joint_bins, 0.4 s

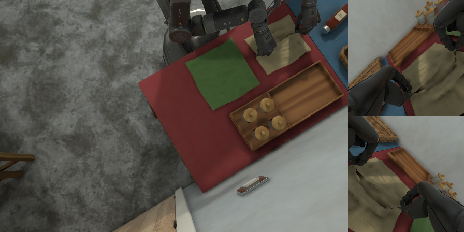R joints 6 10 -49 116 -18 -89 50, 337 -27 832, 0 0 -100, 100 -4 0, 0, tips 15 42 124, 24 50 125, 7 51 125, -10 40 63, -22 40 57. L joints 6 36 -34 119 19 -66 25, 375 155 832, 1 -1 -100, -94 35 -1, 0, tips 15 -38 123, 23 -48 125, 6 -48 124, -10 -42 59, -21 -41 54. Torso joints 372. Base. Camera 454 -646 2057, -12 11 -99, 66 75 0

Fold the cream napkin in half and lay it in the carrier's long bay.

133 128 133 121 135 133 125 0 128 126 128 128 130 128 128 131 129 128 129 127 129 128 127 136 123 126 118 129 127 125 0 127 131 129 129 125 129 128 125 128 128 129 128 128 128 128 128 128 128 128
